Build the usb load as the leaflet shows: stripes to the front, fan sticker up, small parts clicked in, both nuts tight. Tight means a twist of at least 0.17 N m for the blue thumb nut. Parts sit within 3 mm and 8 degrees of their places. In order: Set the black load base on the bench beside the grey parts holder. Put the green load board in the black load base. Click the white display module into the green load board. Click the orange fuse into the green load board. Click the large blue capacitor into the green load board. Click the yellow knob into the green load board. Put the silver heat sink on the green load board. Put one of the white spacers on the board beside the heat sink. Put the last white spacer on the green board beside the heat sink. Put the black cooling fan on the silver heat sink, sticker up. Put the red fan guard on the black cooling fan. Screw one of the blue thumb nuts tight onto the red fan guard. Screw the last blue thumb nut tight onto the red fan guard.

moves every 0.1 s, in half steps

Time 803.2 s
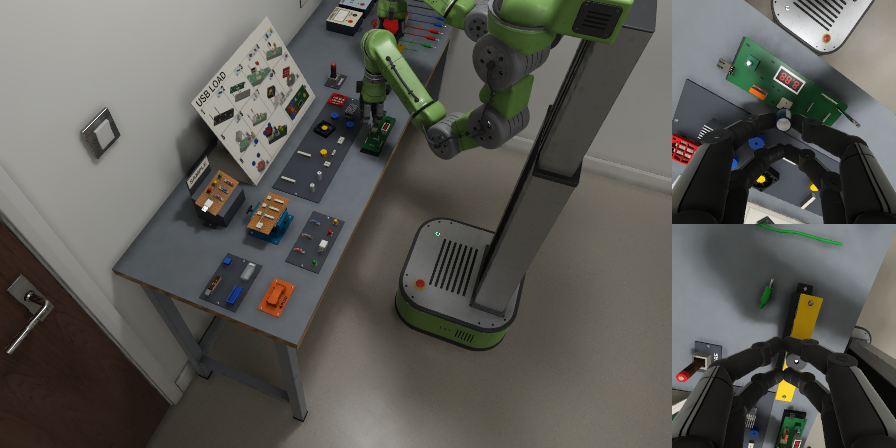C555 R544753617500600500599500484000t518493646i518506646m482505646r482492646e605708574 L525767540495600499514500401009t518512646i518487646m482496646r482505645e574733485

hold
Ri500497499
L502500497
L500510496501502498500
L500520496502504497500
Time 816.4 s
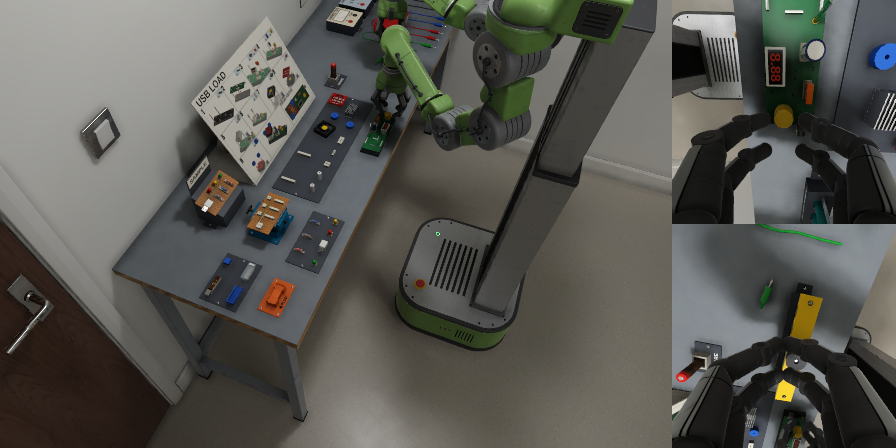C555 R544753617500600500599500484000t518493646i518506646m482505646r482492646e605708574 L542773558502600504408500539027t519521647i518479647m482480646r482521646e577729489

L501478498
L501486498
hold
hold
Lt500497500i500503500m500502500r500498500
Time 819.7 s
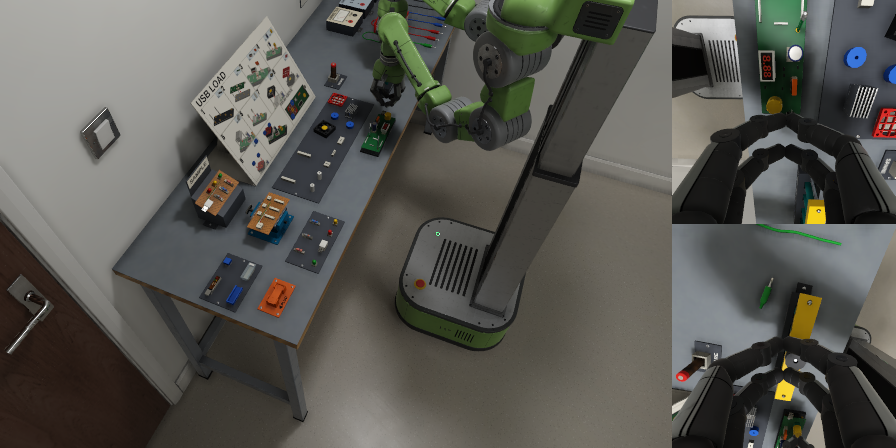C555 R544753617500600500599500484000t518493646i518506646m482505646r482492646e605708574 L538765559502600504408500539001t518510646i518493645m482493645r482509645e575725492

Ri500497499 L461498514497502501500t500518501i500479502m500479502r500518502
L460506513497504501500
L460508513
R502498497i500497498 L460508513499502502500
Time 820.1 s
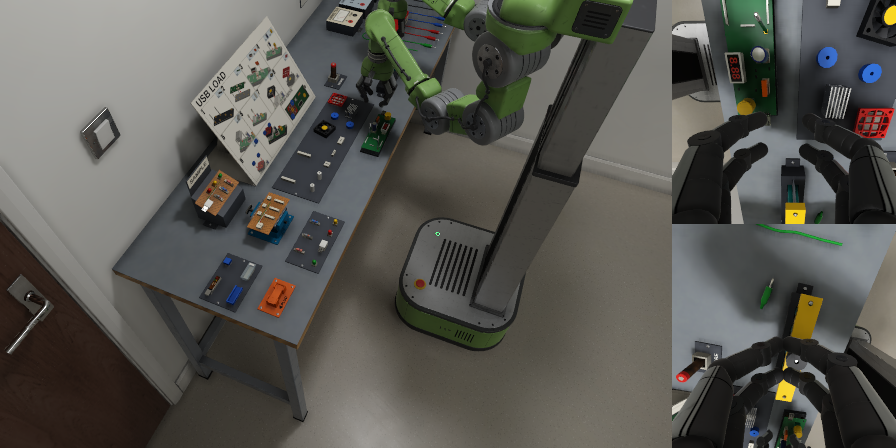C555 R544753617500600500599500484000t518493646i518506646m482505646r482492646e605708574 L530766562502600502409501541035t518526647i518475647m482475647r482525647e570723497

L460508513499502502500
L460508513501504503500
L460508513
L461508514499502502500
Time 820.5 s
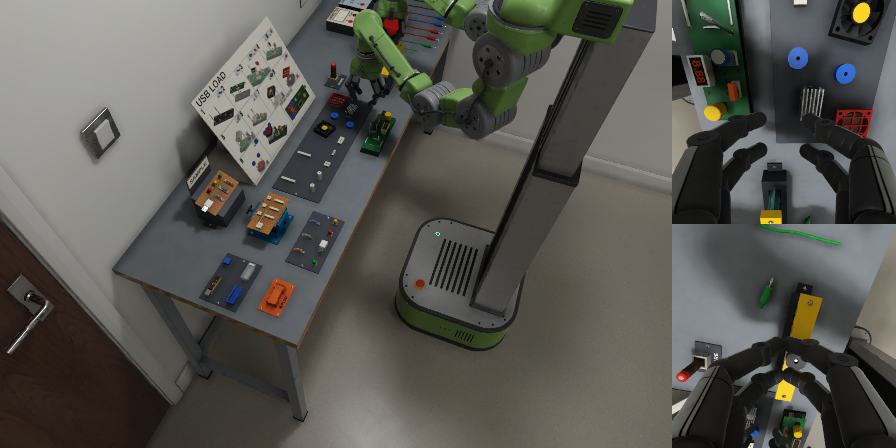C555 R544753617500600500599500484000t518493646i518506646m482505646r482492646e605708574 L521768566501600501410500543036t518526647i518474647m482474647r482525647e565722502

L460508513499502502500
L463506511499502502500
L472506509499502502500
L485502505
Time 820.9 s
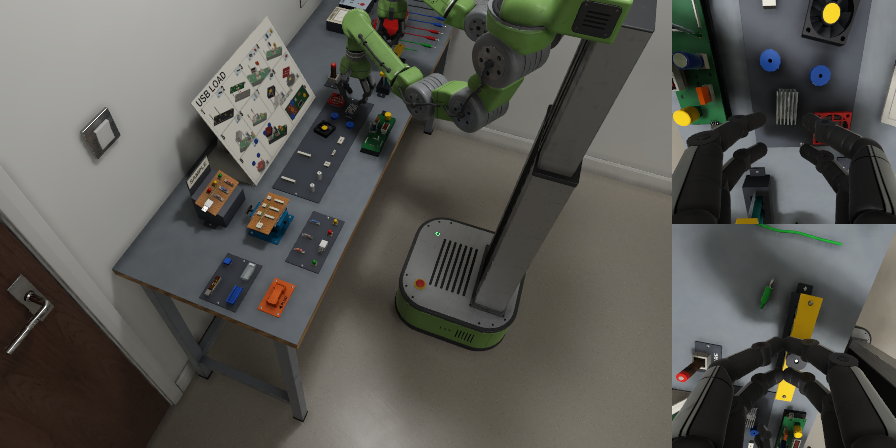C555 R544753617500600500599500484000t518493646i518506646m482505646r482492646e605708574 L514770568501600500410501544036t518526647i518474647m482474647r482525647e560719507

Ri500496499 L496500500
hold
hold
L502510497
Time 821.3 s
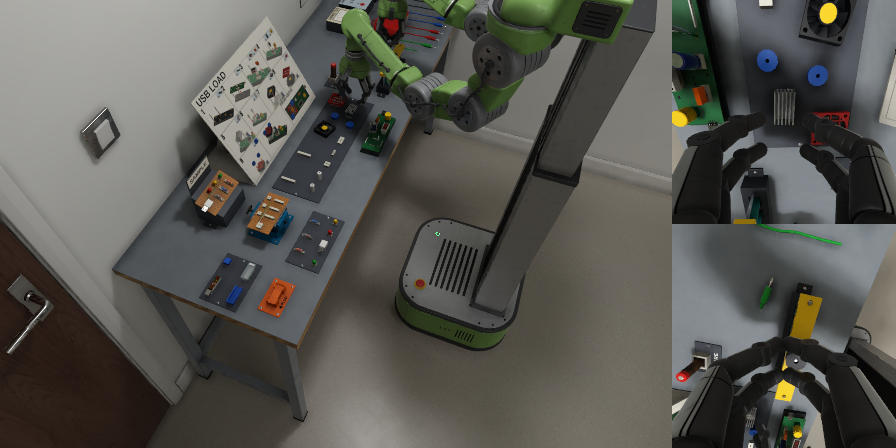C555 R544753617500600500599500484000t518493646i518506646m482505646r482492646e605708574 L514770568500600500410500544036t518526647i518474647m482474647r482525647e559719507

L502522497
L502534497
L501540498
L502536497
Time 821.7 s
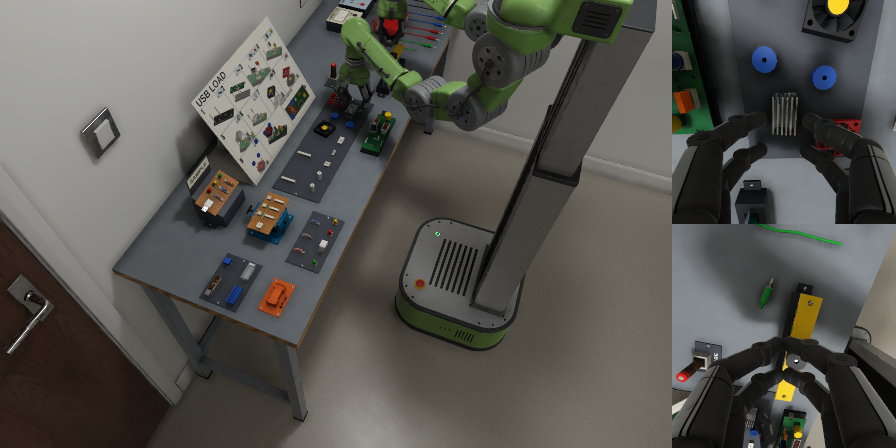C555 R544753617500600500599500484000t518493646i518506646m482505646r482492646e605708574 L514777568501600500410501544036t518526647i518474647m482474647r482525647e560721507

L502524497
L501510498
hold
Rm500496498
L500498496t500496500i500504500m500504500r500497500
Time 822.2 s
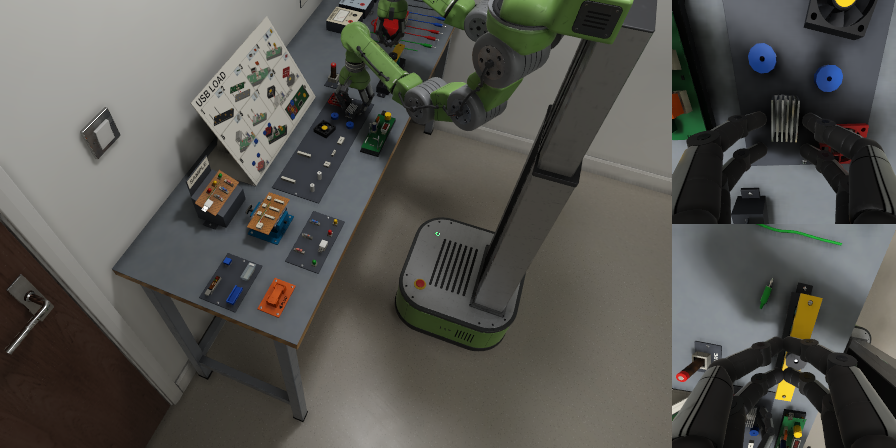C555 R544753617500600500599500484000t518493646i518506646m482505646r482492646e605708574 L514780568500600500410500544035t518526647i518474647m482474647r482525647e560722506

Lt500494500i500506500m500506500r500495500
Lt500494500r500495500
Lt500494500i500506500m500506500r500495500
Lt500494500i500506500m500506500r500495500
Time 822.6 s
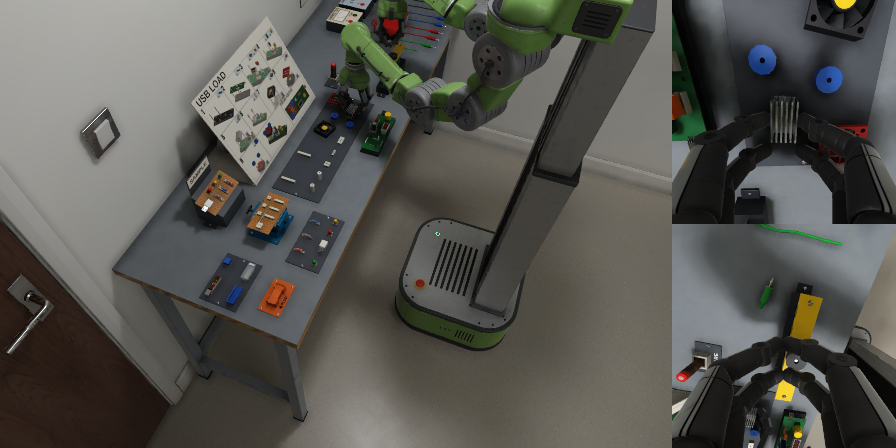C555 R544753617500600500599500484000t518493646i518506646m482505646r482492646e605708574 L514779568500600500410500544023t518519647i518480647m482481647r482520647e560722506

Lt500499500i500501500m500506500r500495500
Lt500500499i500501499m500506500r500495500
Lm500506500r500495500
Lm500506500r500495500
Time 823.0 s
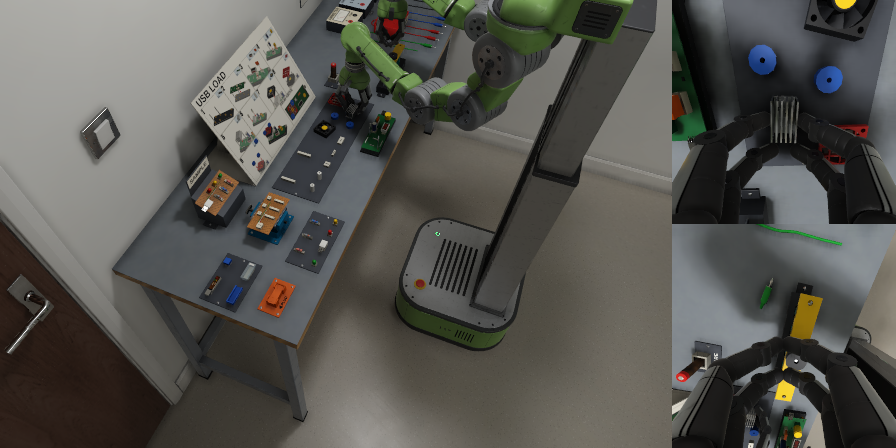C555 R544753617500600500599500484000t518493646i518506646m482505646r482492646e605708574 L514780568500600500410500544024t518520647i518480647m482488647r482514647e560722506

Lm500506500r500495500
Lm500506500r500495500
Lm500505500r500495500
Lr500494500
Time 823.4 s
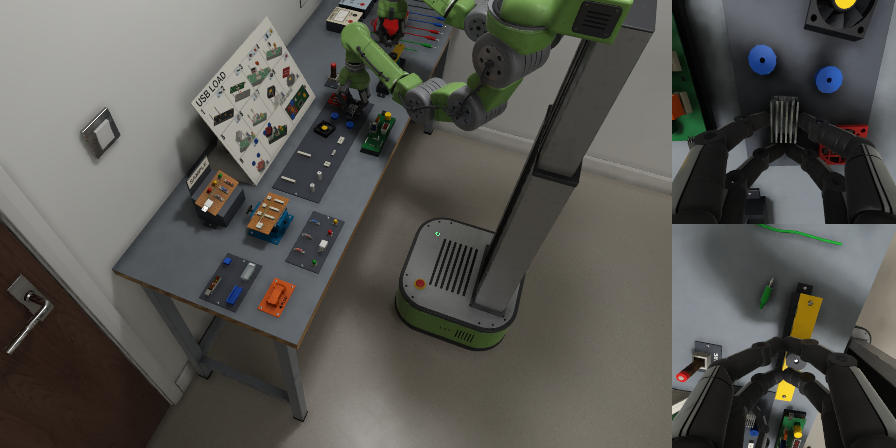C555 R544753617500600500599500484000t518493646i518506646m482505646r482492646e605708574 L514780568500600500410500544024t518520647i518480647m482494647r482509647e560722506

Lt500497499i500504499m500504498r500497499
Lt500493498i500510497m500510495r500492496
Lt500489496i500516494m500516491r500486492
Lt500488496i500518493m500517491r500484492
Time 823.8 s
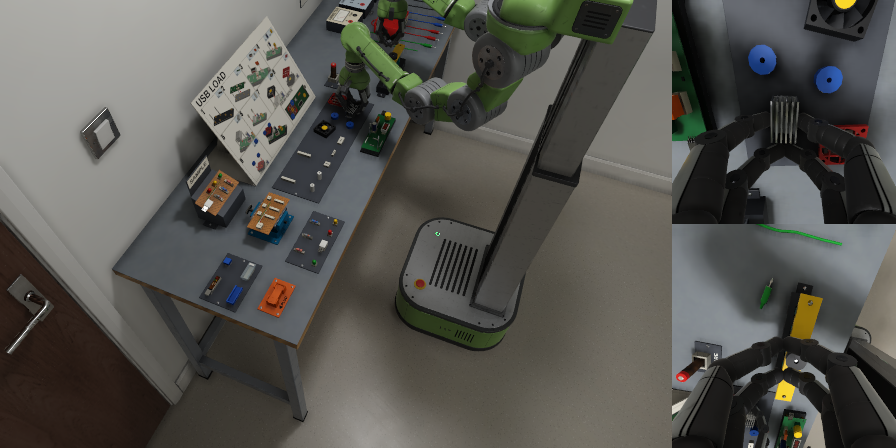C555 R544753617500600500599500484000t518493646i518506646m482505646r482492646e605708574 L514780568500600500410500544021t518518646i518481646m482496646r482507646e560722506

hold
Lt500488496
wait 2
L501482498
L501462498
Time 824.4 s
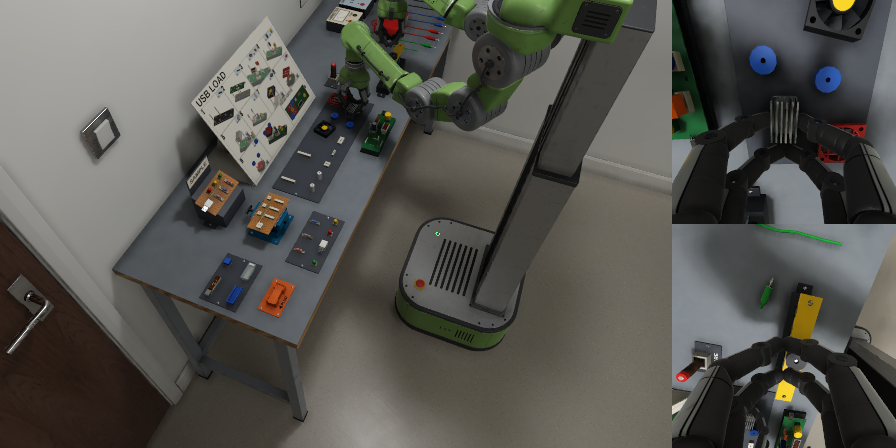C555 R544753617500600500599500484000t518493646i518506646m482505646r482492646e605708574 L514779568500600500410500544021t518518647i518481646m482496646r482507646e560722506

L501432498
L502414497
L503414490
L507434483500494500500
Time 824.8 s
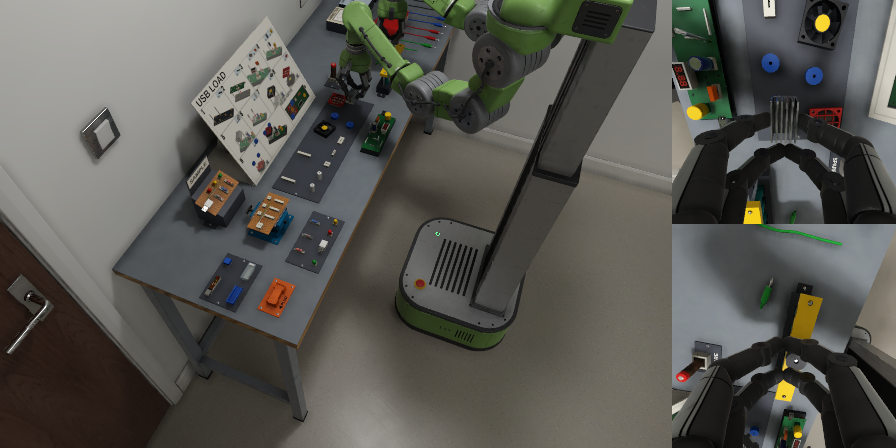C555 R544753617500600500599500484000t518493646i518506646m482505646r482492646e605708574 L514762567500600501410500544021t518518647i518481646m482496646r482507646e560717507

L508460479500482500500
L506478478500470500500
L505490475498464499500
Rm500497499 L507494472498462499500
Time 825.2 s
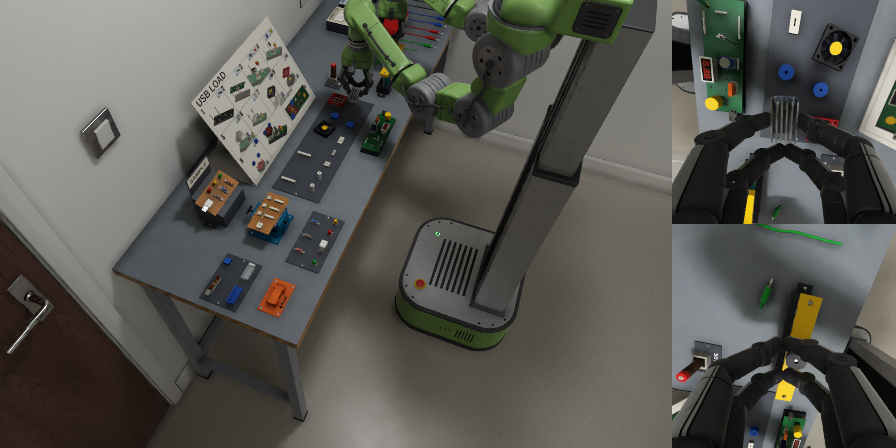C555 R544753617500600500599500484000t518493646i518506646m482505646r482492646e605708574 L515758563500600500403500524021t518518647i518481646m482496646r482507646e561717504

L508496470500462500500
L511498469500462500500
Rm500497498 L510498467500462500500
L510498467498462499500
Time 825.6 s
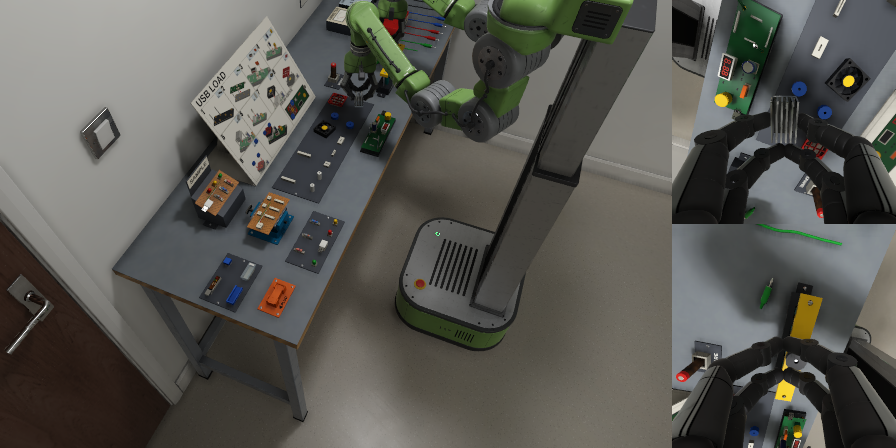C555 R544753617500600500599500484000t518493646i518506646m482505646r482492646e605708574 L517757557499600501400499497021t518518647i518481646m482496646r482507646e563719500

L510500467498462499500
L509500468500462500500
L509500468500462500500
L509498468500462500500
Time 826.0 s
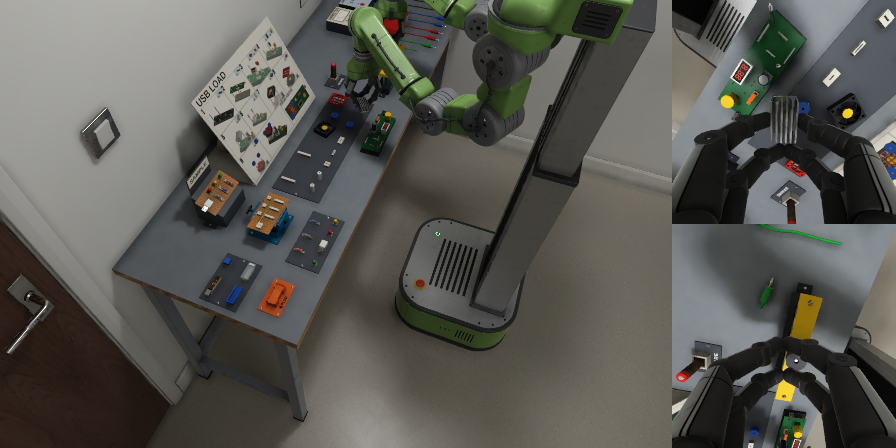C555 R544753617500600500599500484000t518493646i518506646m482506646r482492646e605708574 L519758551499600500404500470021t518518647i518481646m482496646r482507646e566721495

L510498467500462500500
L510500467500462500500
Rm500496499 L509500468498462499500
L509500468499462497500
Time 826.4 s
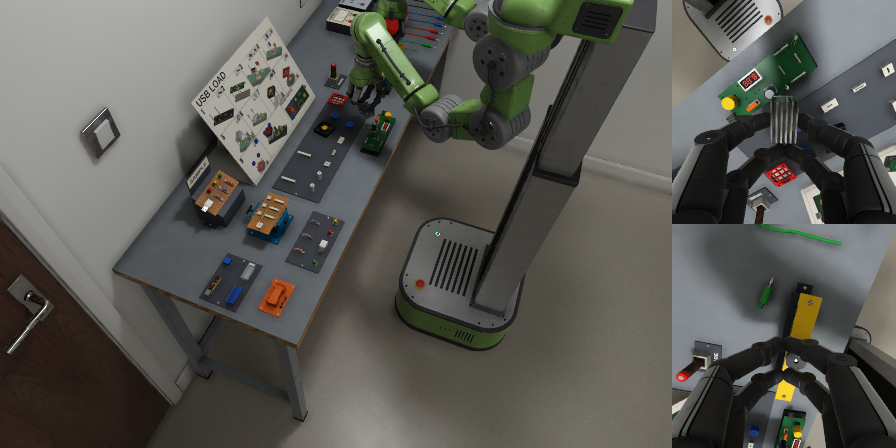C555 R544753617500600500599500484000t518493646i518506646m482506646r482492646e605708574 L521757544500600500416500446021t518518647i518481646m482496646r482507646e568723491

L509498468501462498500
L510500467500462500500
L509498468500462500500
L509500468498462499500
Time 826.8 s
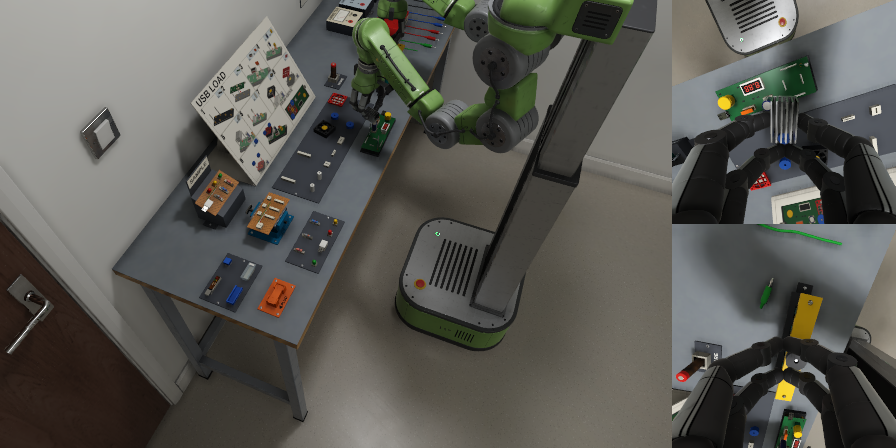C555 R544753617500600500599500484000t518493646i518506646m482505646r482492646e605708574 L522757538500600501434500425021t518518647i518481646m482496646r482507646e571723486

L508502470500462500500
L508504470500462500500
L508506475500462500500
L508512479498464499500
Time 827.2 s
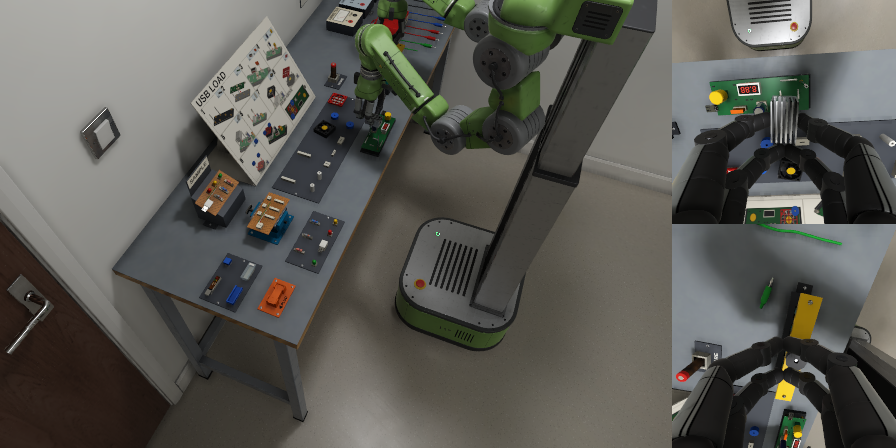C555 R544753617500600500599500484000t518493646i518506646m482505646r482492646e605708574 L524758533500600501456500410021t518518647i518481646m482496646r482507646e574724482

L507526481498476499500
L506540482
L504544489
L503538495
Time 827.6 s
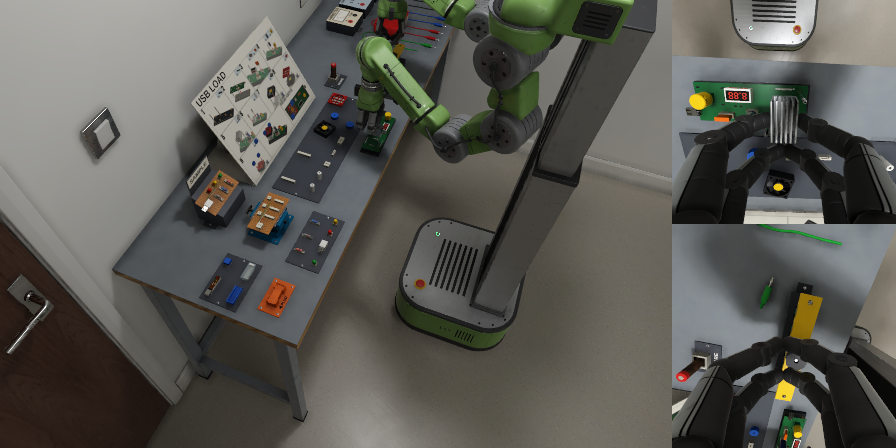C555 R544753617500600500599500484000t518493646i518506646m482505646r482492646e605708574 L524766530500600500463500407021t518518647i518481646m482496646r482507646e576730480

L501522498
Le512464488
hold
hold
L501510498
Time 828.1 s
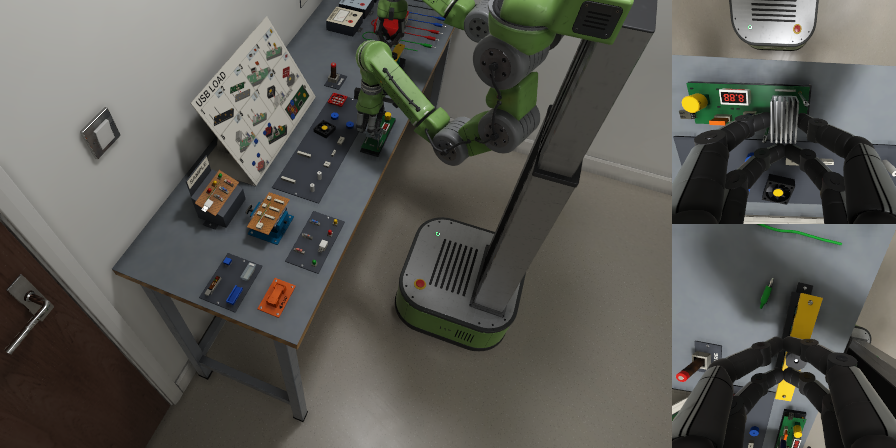C555 R544753617500600500599500484000t518493646i518506646m482505646r482492646e605708574 L524768530500600500463500407021t518518647i518481646m482496646r482507646e577731479

L499522497
L499530497e504510498
L499530497e506506494
L501526498
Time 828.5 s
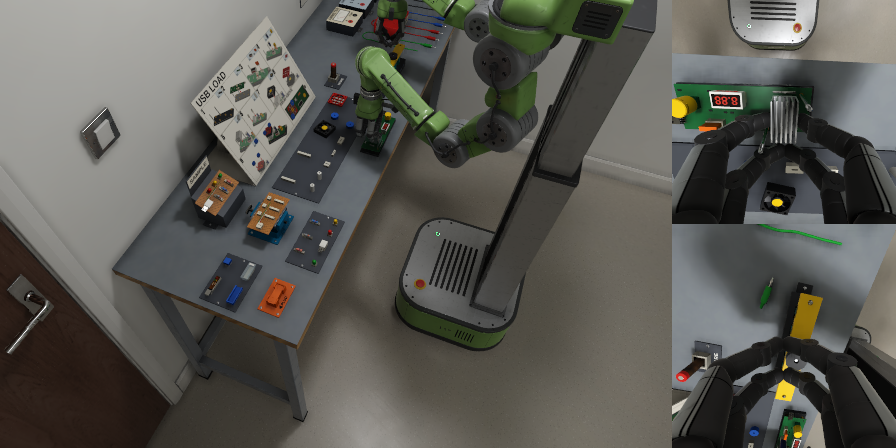C555 R544753617500600500599500484000t518493646i518506646m482505646r482492646e605708574 L524774530500600500463500407021t518518647i518481646m482496646r482507646e577733479

L501516498t500491497i500513496m500513494r500488495
L501506498t500497499i500504499m500504498r500496498
Lt500501500i500499500m500499500r500501500
Lt500501500i500499500m500499500r500501500
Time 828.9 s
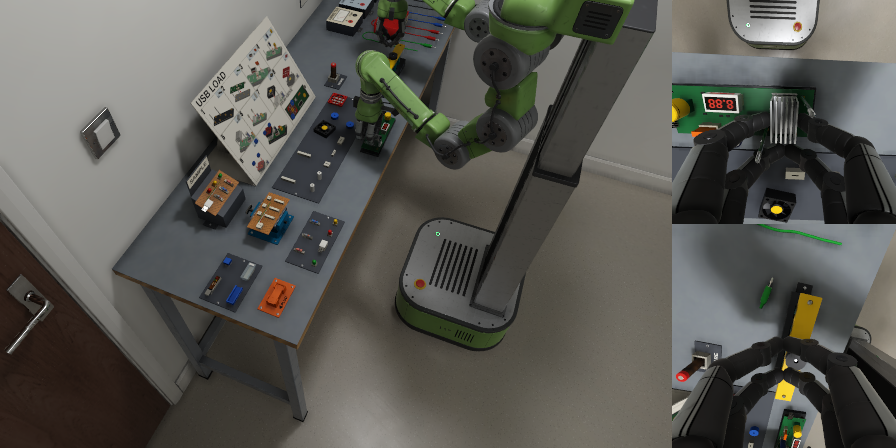C555 R544753617500600500599500484000t518493646i518506646m482505646r482492646e605708574 L524776530500600500463500407023t518519647i518480647m482495647r482508646e578734478

Lt500502500i500499500m500498500r500502500
Lt500503500i500498500m500498500r500502500
Lt500506500i500495500m500493500r500507500
Lt500506500i500493500m500486500r500514500
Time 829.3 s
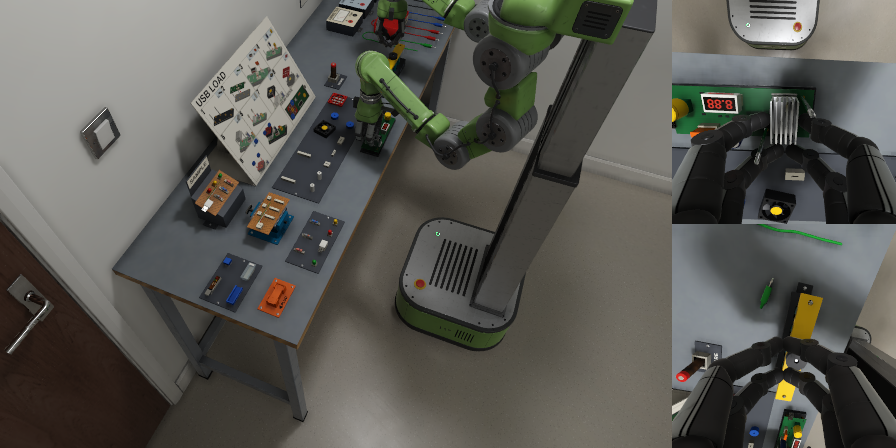C555 R544753617500600500599500484000t518493646i518506646m482505646r482492646e605708574 L524776530500600500463500407029t518523647i518477647m482492647r482511646e578734478

Lt500503500i500496500m500485500
Lt500499500i500499500
L503496499i500502500m500494500
L503484499i500503500
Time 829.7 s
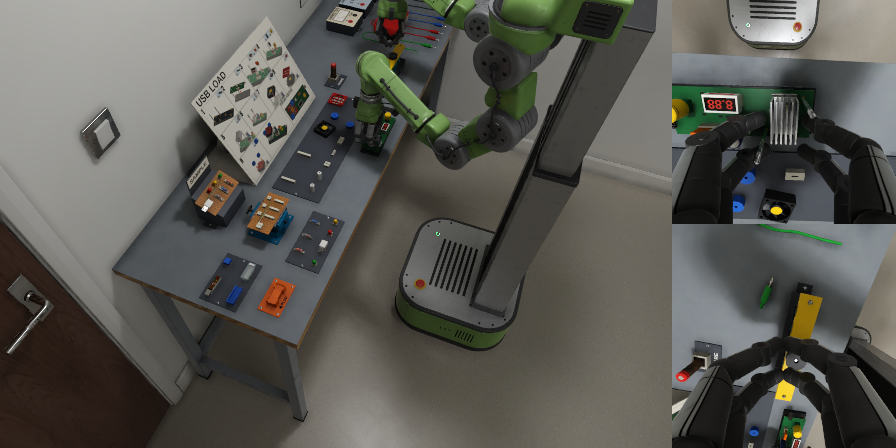C555 R544753617500600500599500484000t518493646i518506646m482505646r482492646e605708574 L524776530500600500463500407035t518524647i518474647m482478647r482523647e578734478

L501468498r500501500
L499442497
L495422497502502501500t500497500i500503500m500503500r500497500
L476430493502508504500t500498499i500502499m500502499r500498499
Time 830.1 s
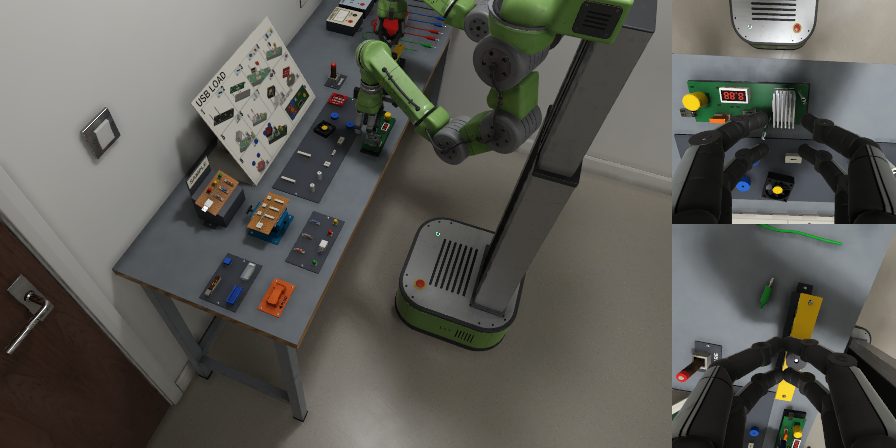C555 R544753617500600500599500484000t518493646i518506646m482505646r482492646e605708574 L524765530500600501462500407031t518523647i518476647m482477647r482523647e576729479

L454454487504514505500t500494498i500508498m500508498r500492498
L426482480506520506500t500499500i500501500m500501500r500499500
Rt500502499 L406500475508524510500t500496499i500505499m500505499r500495499
L397510470510528511500t500501501i500500501m500499501r500501501
